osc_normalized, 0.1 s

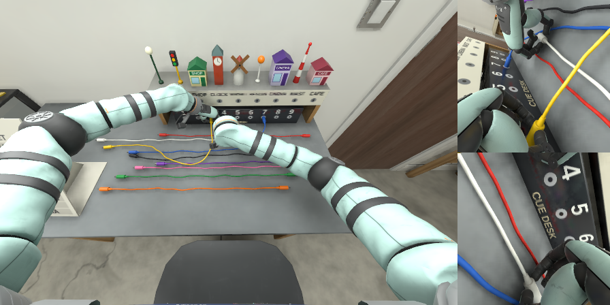R 547 -71 2, -6 -42 -91, 99 -15 0, 7, tips 15 24 91, 15 50 92, 5 36 62. L 641 74 33, 40 3 -92, -8 100 0, 2, tips 19 -28 89, 15 -47 93, 5 -38 52. Base. Head 0 46. Camera 166 0 502, 55 0 -83, 0 -100 0

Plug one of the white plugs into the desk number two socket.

[0.000, -0.002, -0.008, 0.000, 0.000, 0.000, 0.97, -0.001, 0.007, 0.000, 0.000, -0.009, 0.000, 0.000, 0.000, 0.000, 0.000, 0.000, 0.000, 0.000, 0.000, 0.000, 1.00, 0.000, 0.000, 0.000, 0.000, 0.000, 0.000, 0.000, 0.000, 0.000, 0.000, 0.000, 0.000, 0.000, 0.000]
